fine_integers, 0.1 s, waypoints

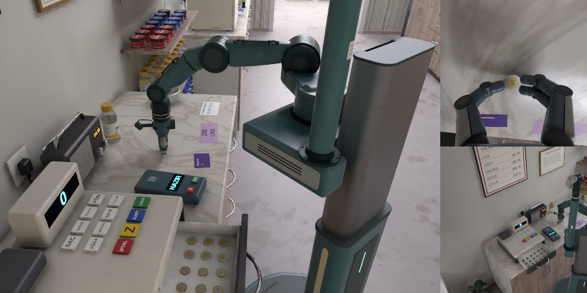R 529 205 16, 2 2 -100, 87 -50 0, 20, tips 0 -20 109, 10 15 110, -10 14 109. Camera -416 724 707, 65 -53 -54, -64 -77 0
52912,20525,1606,-27112,-15709,-368,1985,0,-1957,10889,967,1545,10953,-967,1391,10935

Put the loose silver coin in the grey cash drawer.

48655,22049,8496,-26402,-15294,-3749,533,0,-1513,10706,967,1131,10801,-967,1086,10801
